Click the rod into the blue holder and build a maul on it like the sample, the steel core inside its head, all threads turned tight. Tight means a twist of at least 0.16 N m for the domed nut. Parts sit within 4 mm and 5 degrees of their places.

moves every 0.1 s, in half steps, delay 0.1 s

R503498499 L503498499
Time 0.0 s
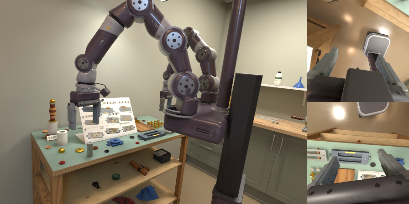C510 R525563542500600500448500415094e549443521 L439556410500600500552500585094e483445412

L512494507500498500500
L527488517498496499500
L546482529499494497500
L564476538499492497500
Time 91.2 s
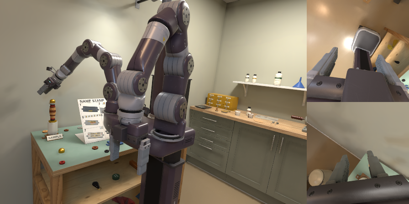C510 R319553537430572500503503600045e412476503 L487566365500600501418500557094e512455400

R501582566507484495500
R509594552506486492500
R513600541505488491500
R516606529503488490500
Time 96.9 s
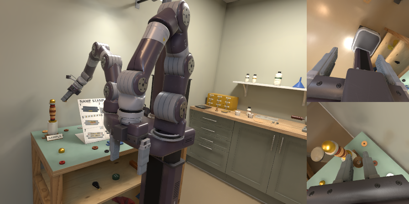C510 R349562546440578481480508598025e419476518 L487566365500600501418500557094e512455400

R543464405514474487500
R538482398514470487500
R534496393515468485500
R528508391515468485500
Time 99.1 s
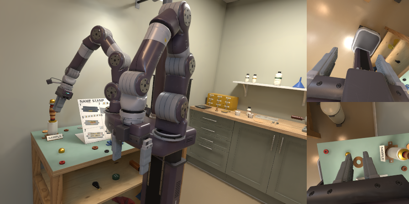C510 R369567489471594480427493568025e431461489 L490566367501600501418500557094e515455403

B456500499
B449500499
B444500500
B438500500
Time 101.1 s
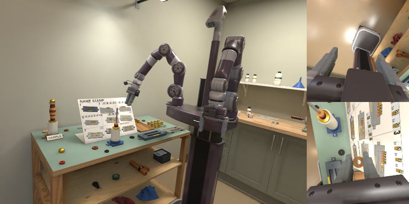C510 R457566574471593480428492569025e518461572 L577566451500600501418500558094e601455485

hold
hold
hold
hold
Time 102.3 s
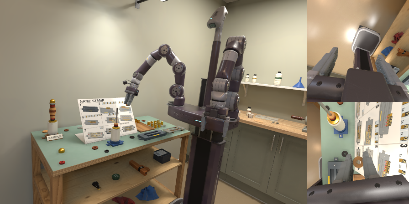C510 R454565566475593472418495557025e516462572 L579566453500600501418500558094e604455488

R476484417487462502500
R480482417487462502500
R486482416486464501500
R489484417487466500500
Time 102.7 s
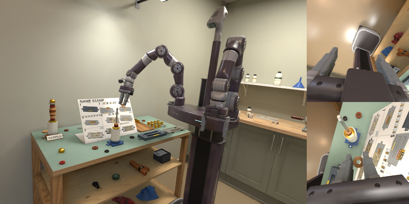C510 R449562549484590459406498533025e510464569 L579566453500600501418500558094e604455488

R494484425488468501500
R497486433488470501500
R501488446490476502500
R502490462493484501500
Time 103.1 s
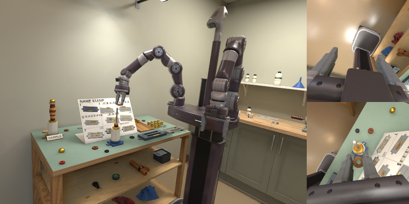C510 R447559533495586450401500511025e505467565 L579566453500600501418500558094e604455488

R502492479
hold
hold
hold
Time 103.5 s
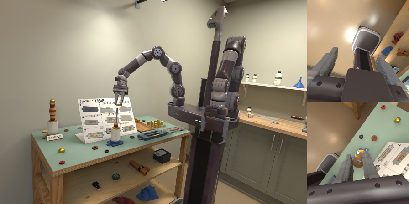C510 R447558528498585447400500503025e503467563 L579566453500600501418500558094e604455488

R502498501500498500500
R503500499
R502500488
R500500475
R499500472
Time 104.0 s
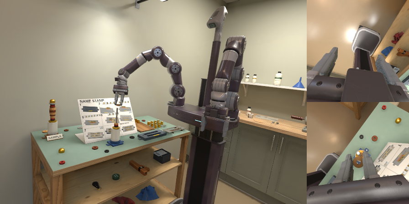C510 R447558527499585447400500503025e503468563 L579566453500600501418500558094e604455488

R500502478
R502504488
R503504495
R501506498
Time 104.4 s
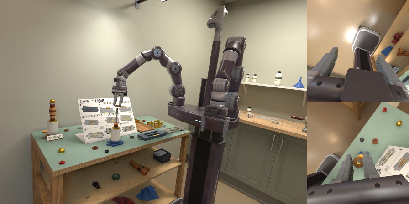C510 R447559522499585447400500503025e502468561 L579566453500600501418500558094e604455488

R502510501
R502512501
R502510501
hold
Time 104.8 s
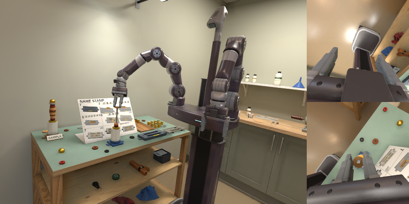C510 R447562522499585447400500503025e501469560 L579566453500600501418500558094e604455488

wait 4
R504498502
hold
hold
R504522502
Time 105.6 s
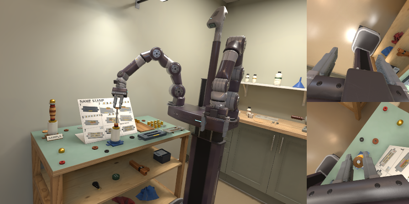C510 R447562522499585447400500503025e501470560 L579566453500600501418500558094e604455488

R504546502
R503568504
R503578504
R503576504
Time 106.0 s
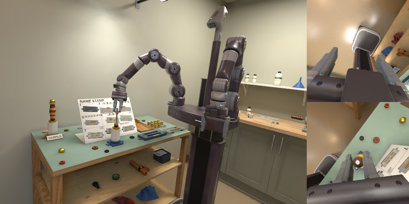C510 R447571522499585447400500502025e497474560 L579566453500600501418500558094e604455488

R503564504
R503548504
R503532504502502501515
R503516504
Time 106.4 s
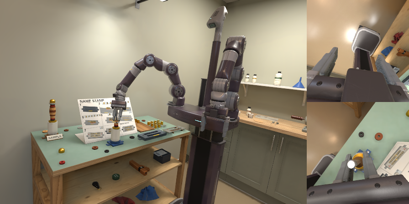C510 R447585522499584447400500502025e491482559 L579566452500600501418500558094e604455488

hold
hold
R504494502
R502478513
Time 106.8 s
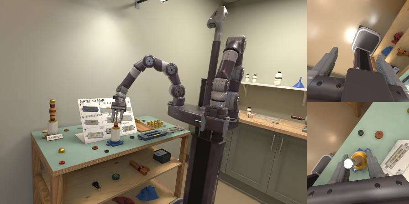C510 R447587523499585447400500503040e490483559 L579566453500600501418500558094e604455488

R502456526
R503436538
R500428547499500502509
R477428556497506505500
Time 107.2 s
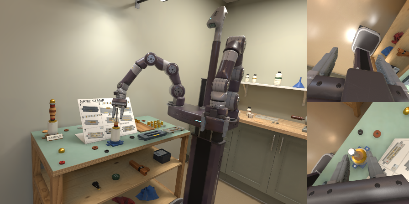C510 R447579527498585447400500503040e494478562 L579566453500600501418500558094e604455488

R455434560496512507500
R436440566494518511500
R430444572493520512500
R434448578493522512500
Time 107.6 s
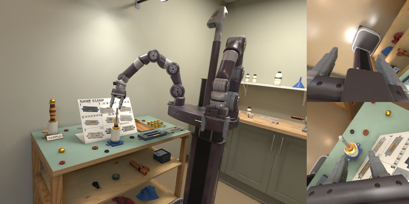C510 R438565540489583445401494512049e498473569 L579566453500600501418500558094e604455488

R438446583494524511500
R445450586493526510500
R450454591493526510500
R452462595489528508500
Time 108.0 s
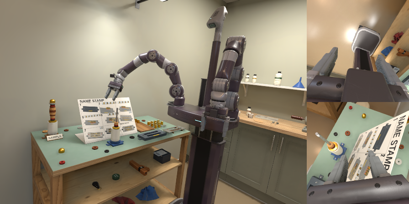C510 R425554557473579444405488529049e498472577 L579566453500600501418500558094e604455488

R454470600487530507500
R456488601484532505500
R458508600482532504500
R459534594482530504500
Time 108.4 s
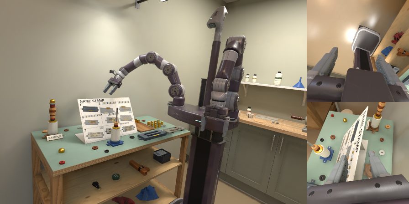C510 R414548578459572444414488549049e496476587 L579566453500600501418500558094e604455488

R461554586482530504500
R465572574485528503500
R470584566486526501500
R475592557489524503500
